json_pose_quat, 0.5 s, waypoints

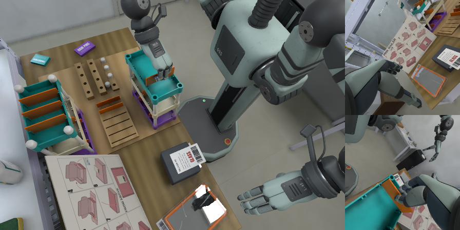R 418 42 1093, 1 -4 -100, -26 96 -4, 0, tips 13 33 104, 18 46 105, 3 44 105, -10 42 102. L 341 447 1118, 0 0 -100, -100 0 0, 81, tips 13 10 103, 18 -89 104, 3 -89 105, -11 -90 102. Base. Camera 575 385 1576, -24 -37 -90, -91 41 8
{"right": {"position": [0.418, 0.042, 1.093], "rotation": [0.001, -0.133, 0.991, -0.021], "gripper": 0.000, "thumb": [0.013, 0.033, 0.104], "index": [0.018, 0.046, 0.105], "middle": [0.003, 0.044, 0.105], "ring": [-0.010, 0.042, 0.102]}, "left": {"position": [0.341, 0.447, 1.118], "rotation": [0.001, 0.707, -0.707, 0.000], "gripper": 0.081, "thumb": [0.013, 0.010, 0.103], "index": [0.018, -0.089, 0.104], "middle": [0.003, -0.089, 0.105], "ring": [-0.011, -0.090, 0.102]}, "base": [0.000, 0.000, 0.000]}

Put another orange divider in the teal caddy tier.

{"right": {"position": [0.418, 0.042, 1.086], "rotation": [-0.003, -0.137, 0.990, -0.016], "thumb": [0.013, 0.038, 0.103], "index": [0.017, 0.041, 0.103], "middle": [0.004, 0.043, 0.104], "ring": [-0.010, 0.041, 0.102]}, "left": {"rotation": [0.001, 0.707, -0.707, -0.001]}}
